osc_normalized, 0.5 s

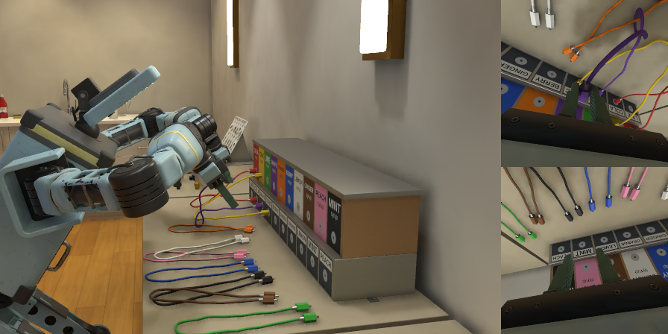R 522 -226 222, 58 0 -82, 0 100 0, 38. L 583 203 190, 40 13 -91, -31 95 0, 19. Base. Camera 298 -1491 557, 21 96 -19, 98 -21 -1

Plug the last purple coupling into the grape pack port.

[0.000, 0.000, 0.000, 0.000, 0.000, 0.000, 0.30, 0.643, 0.237, -0.123, 0.006, -0.005, -0.439, 0.99, 0.000, 0.000, 0.000]
